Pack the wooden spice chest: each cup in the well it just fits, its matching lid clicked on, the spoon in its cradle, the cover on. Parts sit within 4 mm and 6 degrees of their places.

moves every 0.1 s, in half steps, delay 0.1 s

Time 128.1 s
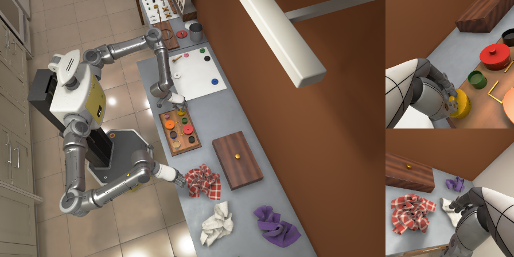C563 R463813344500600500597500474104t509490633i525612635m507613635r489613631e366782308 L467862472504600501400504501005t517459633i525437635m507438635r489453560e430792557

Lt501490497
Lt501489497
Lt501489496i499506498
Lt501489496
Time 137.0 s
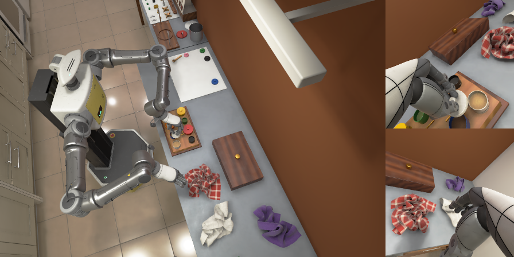C563 R463813344500600500597500474104t509490633i525612635m507613635r489613631e365781308 L461851426499599485400500503005t517461635i526439636m507439635r489453560e439791519

L499530477t500484495
L498522496t500484495
Lt500484495m499506498
Lt500484495
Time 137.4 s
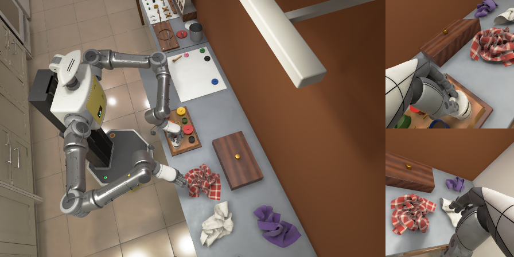C563 R463813344500600500597500474104t509490633i525612635m507613635r489613631e365781308 L462857415499599483400500505005t517461635i526439636m507439635r489453560e438794512

Lt500484495
Lt500484495
L500504503t500484495
L499510504500500497500t500485495
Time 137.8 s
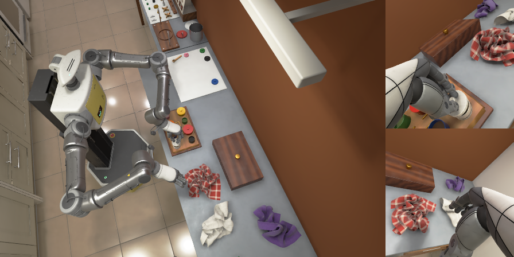C563 R463813344500600500597500474104t509490633i525612635m507613635r489613631e365781308 L462857415499598483400500505005t517460635i526439636m506439636r489453560e438795512

L497510503t500485494
L497506500t500485494
L499504499t499485495
L499504499t499485495
